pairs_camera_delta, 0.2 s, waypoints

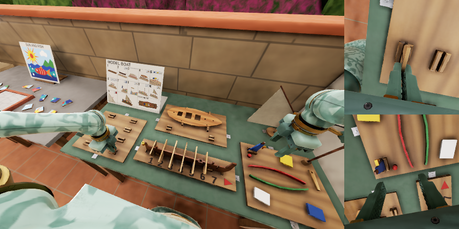R 397 120 434, 0 68 74, -28 71 -65, 55. L -291 168 565, 0 68 73, 28 -70 65, 4. Base. Head 17 47. Camera 569, 0 -68 -73

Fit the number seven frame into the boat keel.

R: position x=+0 y=+0 z=+0 | L: position x=-1 y=-12 z=-12 rotation rx=+0.1 ry=+0.0 rz=+0.0 grip=-4 | base forward=+0 left=+0 turn_left=+0.0
